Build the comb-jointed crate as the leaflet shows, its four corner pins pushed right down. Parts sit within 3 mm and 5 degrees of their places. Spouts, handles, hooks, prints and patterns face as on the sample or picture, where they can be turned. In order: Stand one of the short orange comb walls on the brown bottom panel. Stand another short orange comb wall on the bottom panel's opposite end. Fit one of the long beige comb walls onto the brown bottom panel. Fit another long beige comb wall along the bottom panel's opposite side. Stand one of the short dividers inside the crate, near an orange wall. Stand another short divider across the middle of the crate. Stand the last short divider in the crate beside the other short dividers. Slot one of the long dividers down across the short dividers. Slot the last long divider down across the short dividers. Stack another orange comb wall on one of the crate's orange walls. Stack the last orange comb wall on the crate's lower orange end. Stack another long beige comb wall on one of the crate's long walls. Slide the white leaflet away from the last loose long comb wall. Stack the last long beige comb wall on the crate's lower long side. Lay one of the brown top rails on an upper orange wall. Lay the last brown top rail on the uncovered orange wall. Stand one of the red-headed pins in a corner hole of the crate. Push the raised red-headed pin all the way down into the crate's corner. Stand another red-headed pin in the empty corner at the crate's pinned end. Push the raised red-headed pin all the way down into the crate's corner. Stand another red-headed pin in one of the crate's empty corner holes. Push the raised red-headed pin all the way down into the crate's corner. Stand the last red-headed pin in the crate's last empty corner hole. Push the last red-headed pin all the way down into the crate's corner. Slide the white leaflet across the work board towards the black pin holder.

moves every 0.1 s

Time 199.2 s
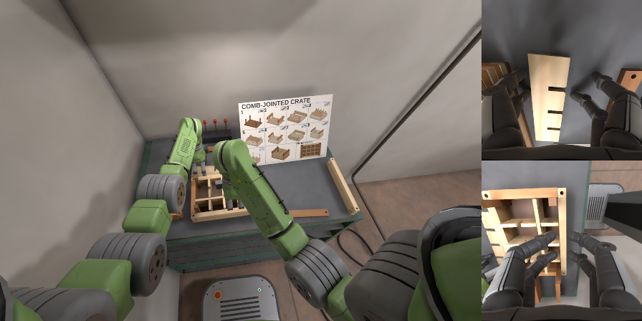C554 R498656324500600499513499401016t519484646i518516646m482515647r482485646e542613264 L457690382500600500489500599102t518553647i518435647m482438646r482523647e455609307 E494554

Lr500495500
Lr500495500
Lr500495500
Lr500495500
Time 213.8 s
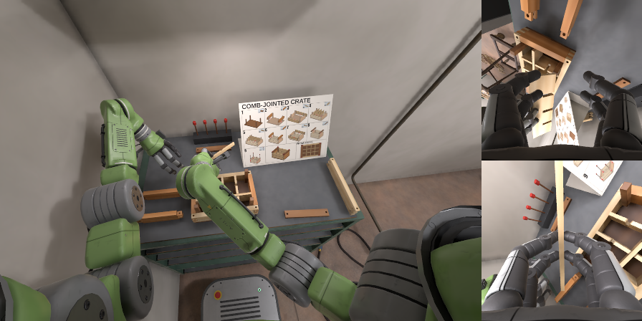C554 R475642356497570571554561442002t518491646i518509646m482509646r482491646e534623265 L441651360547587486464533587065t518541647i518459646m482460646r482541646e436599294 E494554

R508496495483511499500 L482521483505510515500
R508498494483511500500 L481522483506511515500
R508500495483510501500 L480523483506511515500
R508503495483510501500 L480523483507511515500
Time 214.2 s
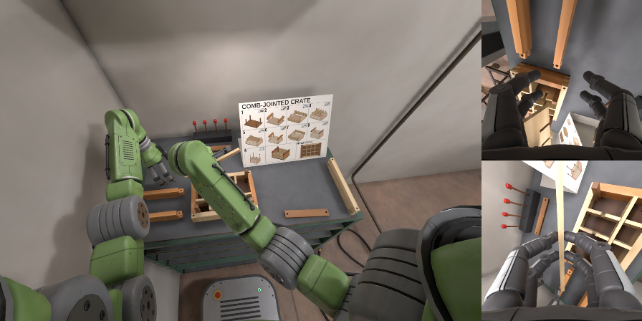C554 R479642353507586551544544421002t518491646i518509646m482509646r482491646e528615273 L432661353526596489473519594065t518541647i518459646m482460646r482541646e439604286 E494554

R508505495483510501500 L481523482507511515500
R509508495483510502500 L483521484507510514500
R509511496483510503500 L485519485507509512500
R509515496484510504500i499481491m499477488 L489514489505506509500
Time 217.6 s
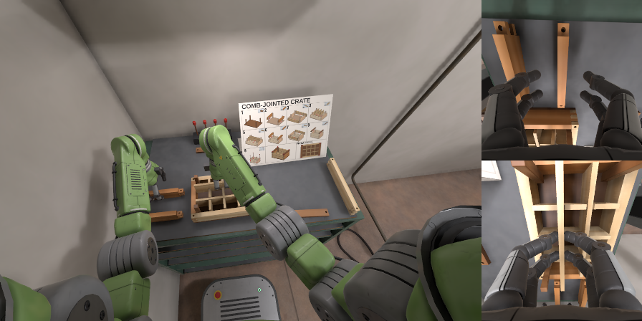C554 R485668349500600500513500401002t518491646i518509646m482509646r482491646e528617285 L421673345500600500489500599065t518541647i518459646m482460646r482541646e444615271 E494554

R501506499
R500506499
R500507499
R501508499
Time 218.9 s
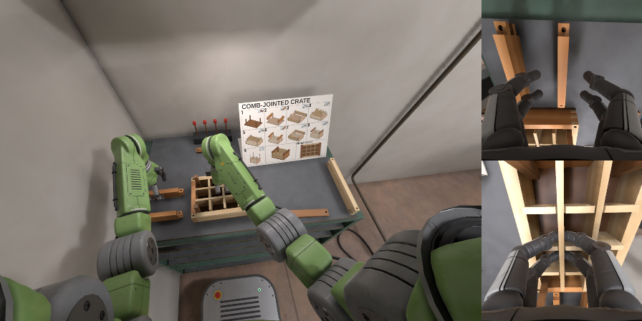C554 R485677349500600500514500401002t519491646i518509646m482509646r482491646e529621285 L421673345500600500489500599065t518541647i518459646m482460646r482541646e444615271 E494554

Rt500514493i499481491m499477488r499522489
Rt500511495i499485493m499483491r499517492
Rt500504499i500495498m500494498r500506498
Rt500499500i500501500m500501500r500499500
Rt500499500i500501500m500501500r500499500
Rt500498500i500501500m500501500r500498500
Rt500498500i500502500m500502500r500498500
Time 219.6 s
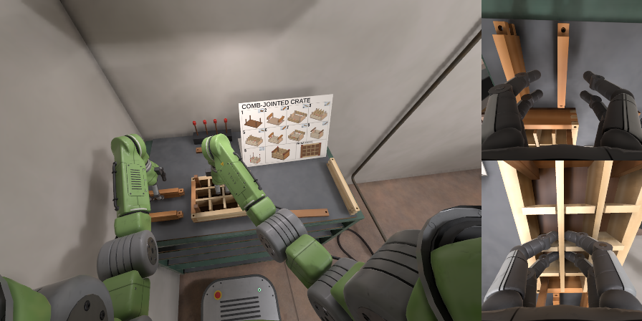C554 R485677349500600500514500401008t519488646i518512646m482511647r482488646e529621285 L421673345500600500489500599065t518541647i518459646m482460646r482541646e444615271 E494554

Rt500498500r500498500
hold
Rt500499500i500502500m500503500r500498500
Rt500499500i500502500
Rt500498500i500502500
Rr500499500
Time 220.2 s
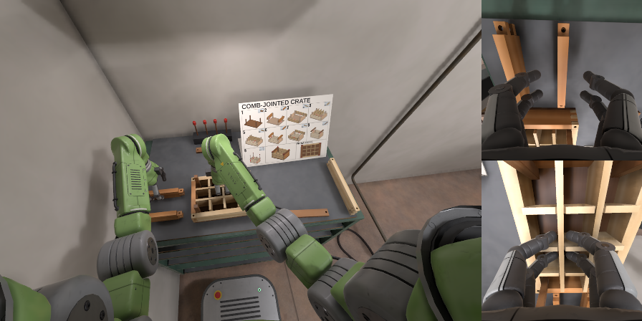C554 R485677349500600500514500401013t519486646i518514646m482515647r482485646e529621285 L421673345500600500489500599065t518541647i518459646m482460646r482541646e444615271 E494554

Rm500501500
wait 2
R501495499 Lt500494499i500506500m500506500r500494500
R501489499 L501500499t500489499i500511500m500511500r500489500
R501482499 Lt500488500i500512500m500512500r500488500
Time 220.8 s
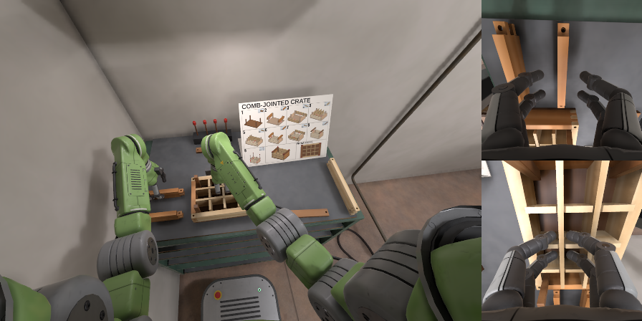C554 R485675349500600500513500401014t519485646i518515646m482516647r482485646e529620285 L421673345500600500489500599051t518533646i518466646m482467646r482534647e444615271 E494554

R501478499 Lt500489500i500512500m500512500r500488500
R500476499 Lt500498500i500504500m500504500r500496500
R501478499 Lt500490497i500516496m500516496r500484496
R501486499 Lt500496500i500503500m500503500r500497500
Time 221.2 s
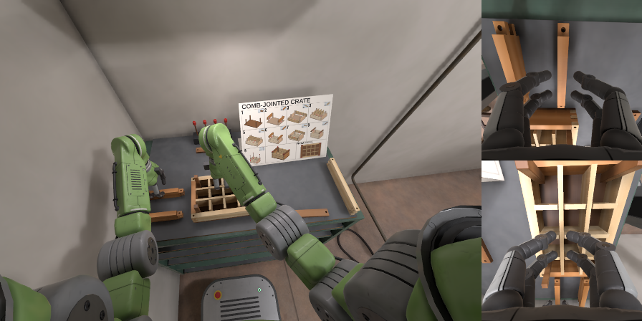C554 R485666349500600500514500401014t519485646i518515646m482516647r482485646e528616285 L421673345500600500489500599033t518525646i518476646m482476646r482524646e444615271 E494554

R501494499 Lt500494499i500508498m500509498r500491498
Lt500487496i500518494m500518494r500482494
Lt500502501i500497501m500497501r500503501
Li500492503m500491503
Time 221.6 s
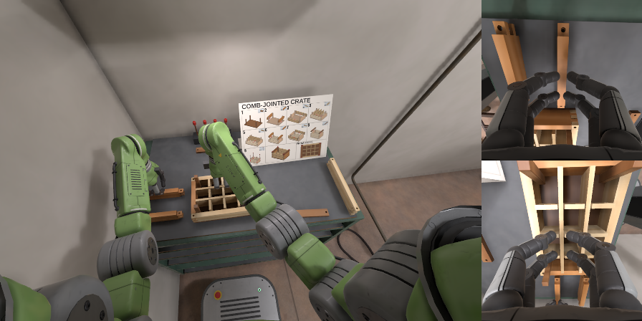C554 R485665349500600500514500401014t519485646i518515646m482516647r482485646e528616286 L421673345500600500489500599016t518518645i518486644m482486644r482514644e444615271 E494554

hold
hold
hold
hold
L501505499
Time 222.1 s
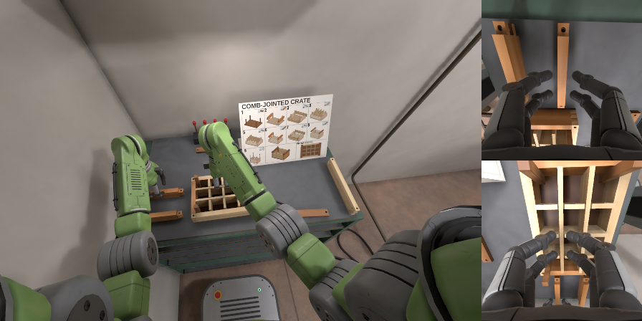C554 R485665349500600500514500401014t519485646i518515646m482516647r482485646e528616286 L421673345500600500489500599029t518523646i518478646m482477646r482522646e444615271 E494554

L501511500
L501515500
L501517499500500501500
L501515498
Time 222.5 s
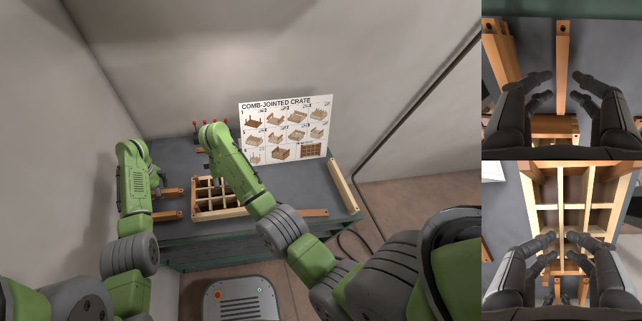C554 R485665349500600500514500401014t519485646i518515646m482516647r482485646e528616286 L421679345500600500489500599029t518523646i518478646m482477646r482522646e444617271 E494554

L501510499
L501505499
hold
L501499499
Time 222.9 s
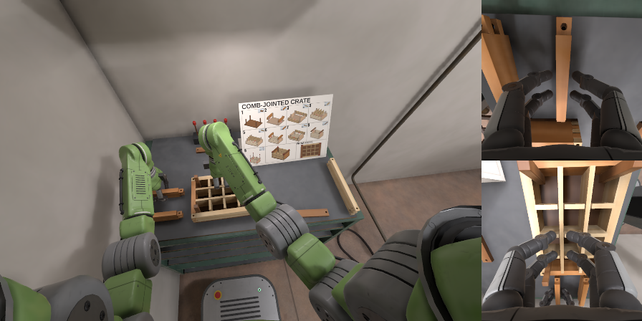C554 R485665349500600500514500401014t519485646i518515646m482516647r482485646e528616286 L421683345500600500489500599029t518523646i518478646m482477646r482522646e444619271 E494554

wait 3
Lt500495500i500504500m500505500r500496500
hold
Lt500495500i500504500m500505500r500496500
Lt500495500i500504500m500505500r500496500
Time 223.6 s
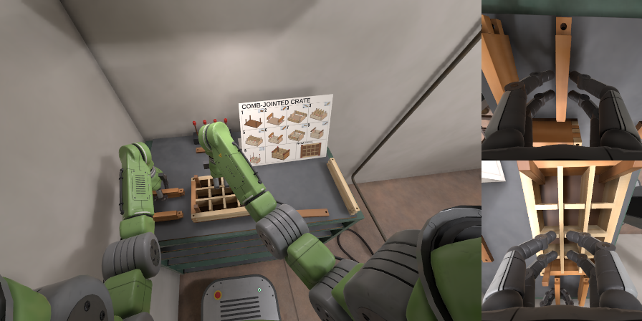C554 R485665349500600500514500401014t519485646i518515646m482516647r482485646e528616286 L421682345499600500489500599021t518518646i518481646m482482646r482519646e444619271 E494554

Lt500496500i500504500m500505500r500496500
Lt500495500i500504500m500505500r500496500
Lt500501500i500501500m500500499r500496500
Lt500495498i500507498m500507497r500493498
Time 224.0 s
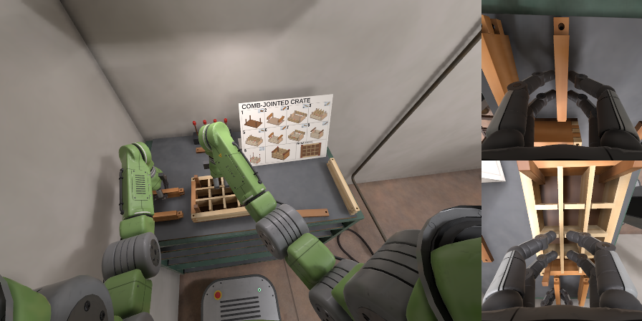C554 R485665349500600500514500401014t519485646i518515646m482516647r482485646e528616286 L421682345499600500489500599015t518515647i518484647m482485647r482516647e444619271 E494554

Lt500487494i500519492m500520491r500482492
Lt500479490i500529485m500530485r500472485
Lt500478489i500530483m500531483r500470483
hold
Lm500530484r500471484
Li500529484
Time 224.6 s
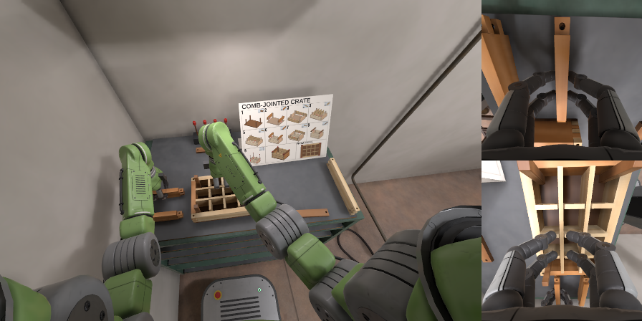C554 R485665349500600500514500401014t519485646i518515646m482516647r482485646e528616286 L421683345499600500489500599012t518513646i518486646m482486646r482514646e444619271 E494554

hold
hold
R505498501500501500500 L502492499500501500500e500494502
R510497505e501498501 L503484499500502500500e500490501
R518494510500502500500e506496505 L506475498500506500500e500494501
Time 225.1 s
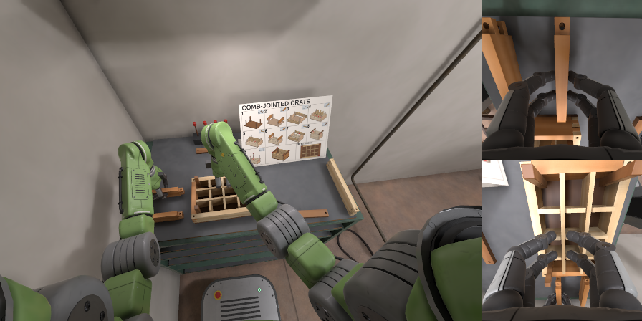C554 R488666350500600500513500401014t519485646i518515646m482516647r482485646e529616286 L421680345500600500491500600012t518513646i518486646m482486646r482514646e444618271 E494554

R525493514500504500500 L509470496500511500500
R532489519500505500500 L512468497500516500500
R536489521500505500500 L515471496500519500500
R534489520501504500500 L515477496499519500500
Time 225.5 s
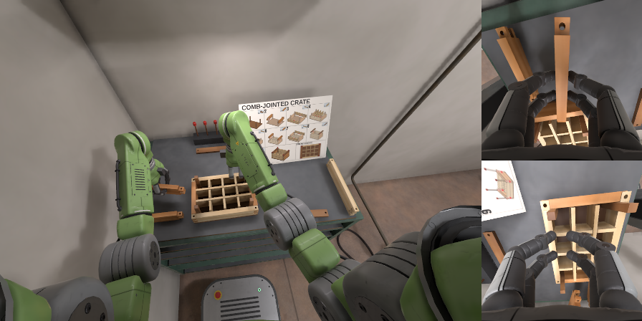C554 R501661359500600500506500400014t519485646i518515646m482516647r482485646e533614289 L426667344499600501515500599012t518513646i518486646m482486646r482514646e446615269 E494554

R528491516500504500500 L515483496499519500500
R520493512500503500500 L514490496500519500500
R513495508 L514495495500520500500
R506497503501501499500 L514497496500520500500e504502497
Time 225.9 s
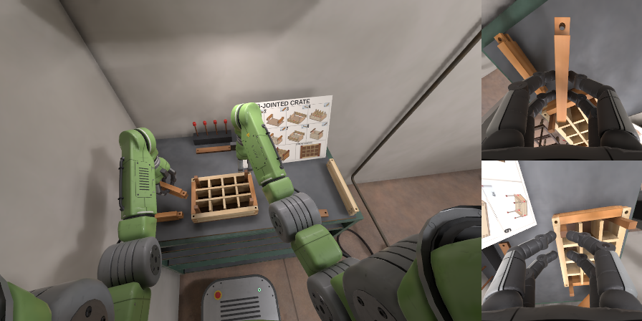C554 R508659363499600500502500400014t519485646i518515646m482516647r482485646e536612292 L432664342499600500542500591012t518513646i518486646m482486646r482514646e448612267 E494554

L514499496500519500500e504504498
L514500495500519500500
L514500495500519499500
R501500498 L515500496500519499500e503502498
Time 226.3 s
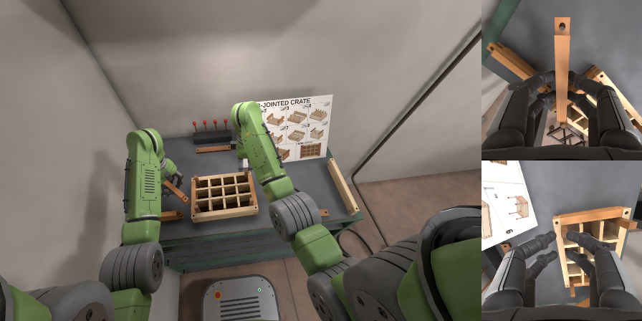C554 R509658364500600500502500400014t519485646i518515646m482516647r482485646e536611293 L438663341500600500566500575012t518513646i518486646m482486646r482514646e449612265 E494554

Re500497501 L515500496500519500500e503505498
L515500496500519500500
L514499496500519500500
Re500499501 L514500495500519500500e503503498
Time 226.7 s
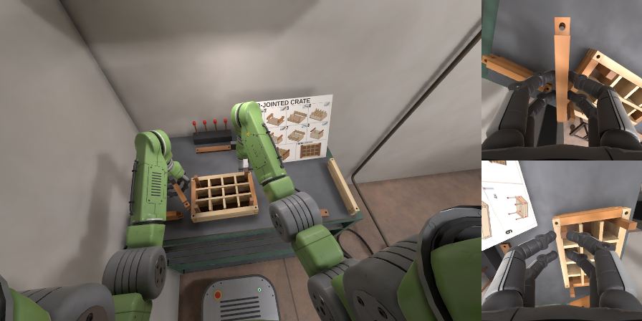C554 R509658363500600500502500400014t519485646i518515646m482516647r482485646e536611292 L444663340500600500584500554012t518513646i518486646m482486646r482514646e451613264 E494554

L514500496500519500500e503504498
L514500496500519500500e503501498
L514499496500519500500e503499498
L513500496500517499500
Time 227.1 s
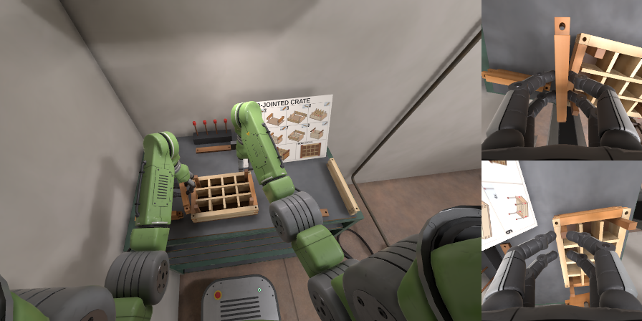C554 R509658363500600500502500400014t519485646i518515646m482516647r482485646e536610292 L450664338499600500596500528012t518513646i518486646m482486646r482514646e452613262 E494554

L511500496500515499500
Re500499501 L508499497500511500500e502504500
L505500498500507500500e501504501
Re500498501 L503500499500503500500e501503502
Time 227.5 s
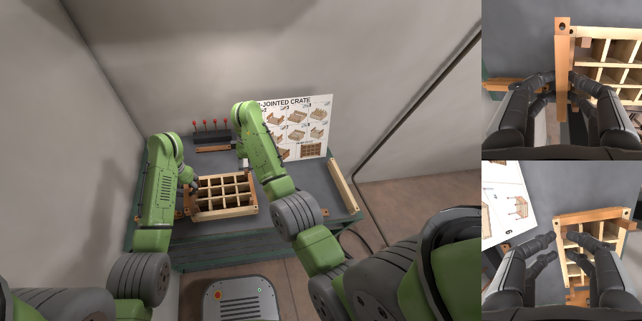C554 R509658364500600500502500400014t519485646i518515646m482516647r482485646e536609292 L453663338500600500599500514012t518513646i518486646m482486646r482514646e453614261 E494554

L501499499500501500500
hold
hold
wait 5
L503501499501501500500
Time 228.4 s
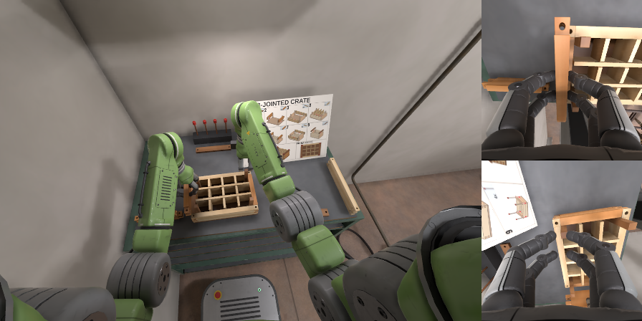C554 R509658363500600500502500400014t519485646i518515646m482516647r482485646e536609292 L453663338500600500599500514012t518513646i518486646m482486646r482514646e453614261 E494554

L506504499501502501500
L508506500
L508506500500501500500
L506505500
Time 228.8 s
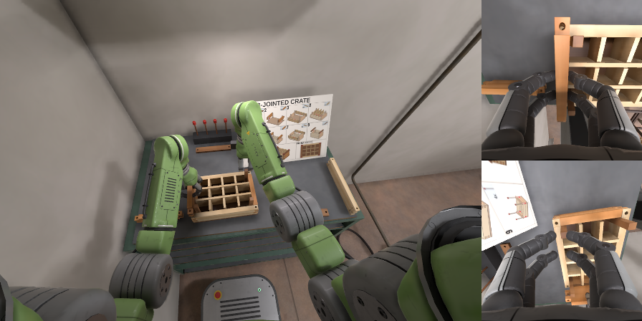C554 R509658364500600500502500400014t519485646i518515646m482516647r482485646e536609292 L456666338499600501599501511012t518513646i518486646m482486646r482514646e454615261 E494554

L503504500
L501503499
L500502499
hold
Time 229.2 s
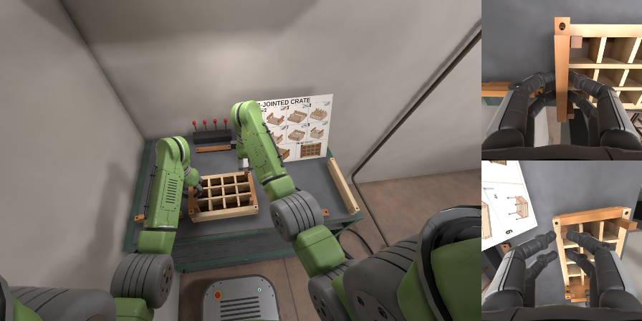C554 R509658363500600500502500400014t519485646i518515646m482516647r482485646e536609292 L456667338500600501599500511012t518513646i518486646m482486646r482514646e454616261 E494554

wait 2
Lt500489495i500516493m500516493r500484493
Lt500499500i500501500m500501500r500499500
Lt500501500i500499500m500499500r500501500
L500500498t500501500i500499500m500499500r500501500
Lt500502500i500499500m500499500r500501500
Lt500502500i500498500m500498500r500502500
Lt500503499i500497499m500497499r500503499
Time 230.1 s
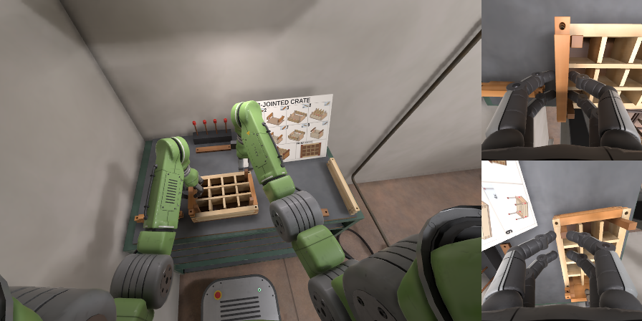C554 R509658364500600500502500400014t519485646i518515646m482516647r482485646e536609292 L456668338500600501599500511018t518517646i518483646m482484646r482517646e454616261 E494554

Lt500502499i500498499m500498499
Lt500502500i500499500m500498500r500501500
Li500499501m500498501r500501501
Lt500501501i500499501r500501501
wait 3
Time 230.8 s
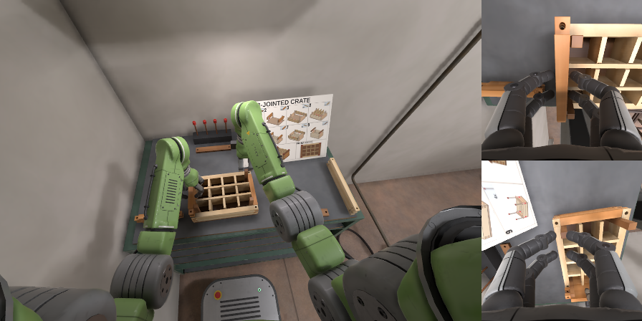C554 R509658364500600500502500400014t519485646i518515646m482516647r482485646e536609292 L456668338500600501599500511024t518520647i518480647m482480646r482520646e454616261 E494554

L501493499t500503500i500497500m500497500r500503500
L500486499
Re499503502 L498477498500497500500
L495473496500492500500
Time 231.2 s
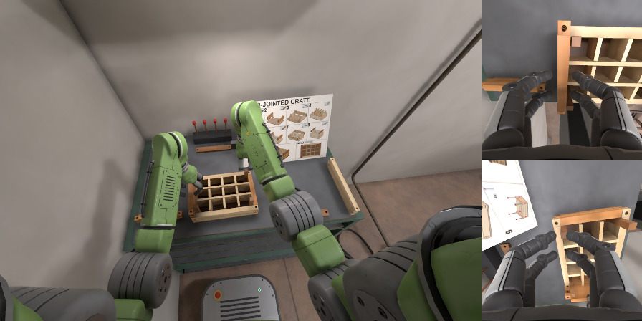C554 R509658363500600500502500400014t519485646i518515646m482516647r482485646e536610292 L455661338499600501599500515029t518523647i518477647m482478647r482523646e454614261 E494554

L491479494500487500500
L489490492500484500500
L487497491500482500500
L486500491499481500500
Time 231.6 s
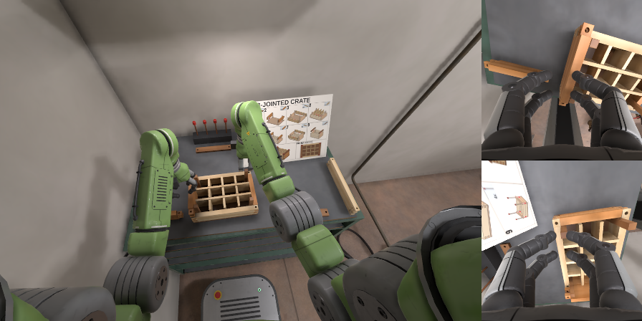C554 R509658364500600500502500400014t519485646i518515646m482516647r482485646e536610292 L450657335499600501593500538030t518523647i518477647m482477647r482523646e453612259 E494554

L487501492499481500500
L487501492500482500500
L487502491500482501500
L487504491500481500500
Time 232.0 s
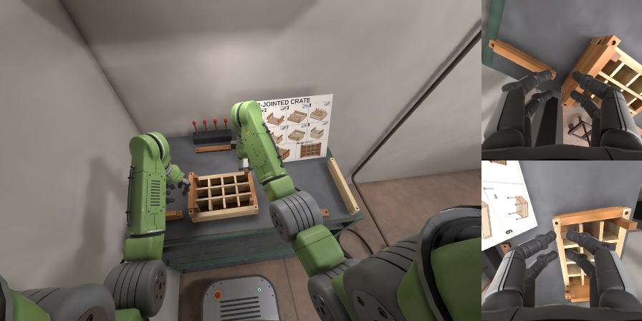C554 R509658364500600500502500400014t519485646i518515646m482516647r482485646e536610292 L444658332499600501579500561030t518523647i518477647m482477647r482523646e452614257 E494554

L488506491500482500500
L488507492499482500500
L487508492499482500500
L487509492500481500500
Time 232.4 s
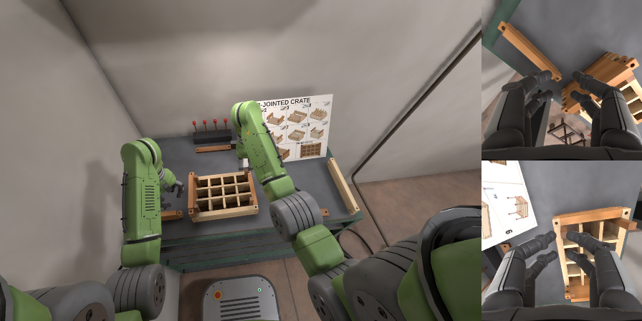C554 R509658364500600500502500400014t519485646i518515646m482516647r482485646e536610293 L439661329500600500559500580030t518523647i518477647m482477647r482523646e451617255 E494554

L487510491500481500500
L487509491500482500500
L487509491500482501500
L488509492500482501500
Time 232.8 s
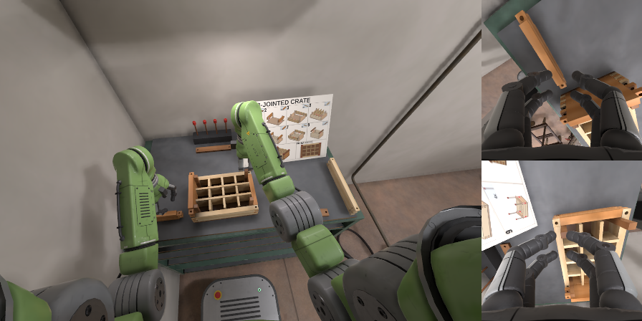C554 R509658364500600500502500400014t519485646i518515646m482516647r482485646e536610293 L433665326500600500535500594030t518523647i518477647m482477647r482523646e451620253 E494554

L487509492500481500500
L487509492500481500500
L487509492500482500500
L488509492500482500500
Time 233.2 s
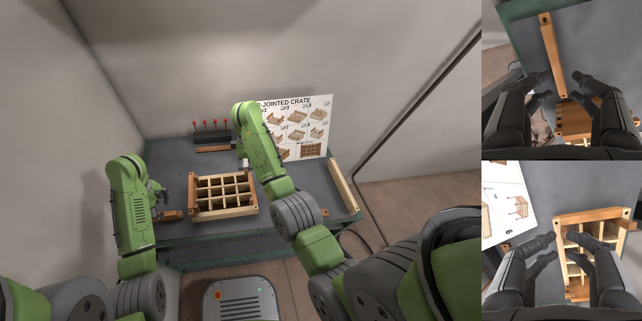C554 R509658364500600500502500400014t519485646i518515646m482516647r482485646e536610292 L427670323500600500509500600030t518523647i518477647m482477647r482523646e450624251 E494554

L489508492500484500500
L490507493500487501500
L493505495500490501500
L496503497500493500500
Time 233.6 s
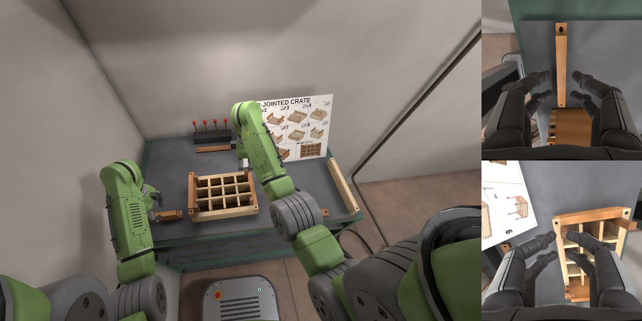C554 R509658364500600500502500400014t519485646i518515646m482516647r482485646e536610293 L424672321500600500490500600030t518523647i518477647m482477647r482523646e450626250 E494554

L499501498
hold
hold
hold
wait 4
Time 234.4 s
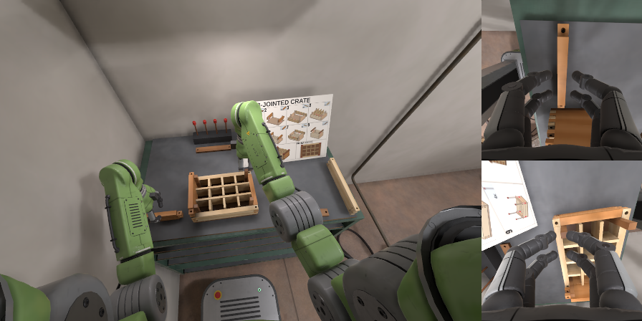C554 R509658364500600500502500400014t519485646i518515646m482516647r482485646e536610293 L423673321500600500489500599030t518523647i518477647m482477647r482523646e450626250 E494554

L500505499
L500512499
L501517499
L501518499
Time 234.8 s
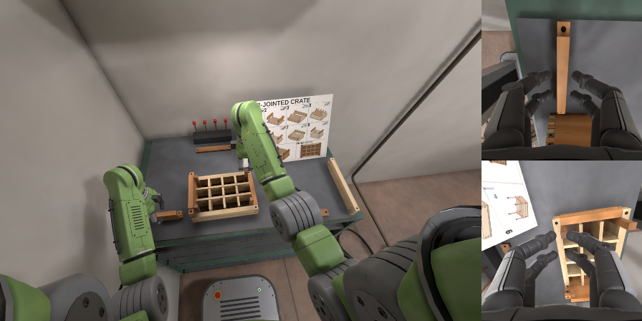C554 R509658364500600500502500400014t519485646i518515646m482516647r482485646e536610293 L423678321500600500489500599030t518523647i518477647m482477647r482523646e450628249 E494554

L501515499
L500511499
L500505499
hold
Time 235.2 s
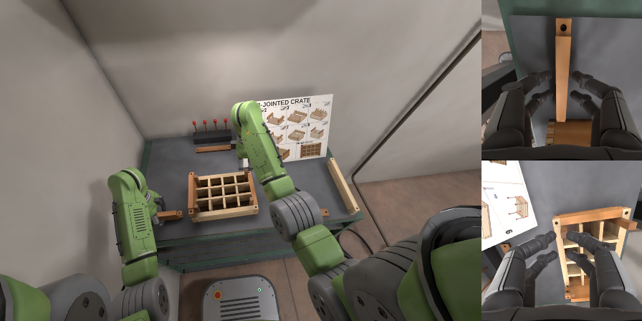C554 R509658364500600500502500400014t519485646i518515646m482516647r482485646e536610292 L423682320500600500489500599030t518523647i518477647m482477647r482523646e450630249 E494554

hold
Lt500495500i500505500m500505500r500495500
hold
Lt500495500i500505500m500505500
Lt500495500i500505500m500505500r500495500
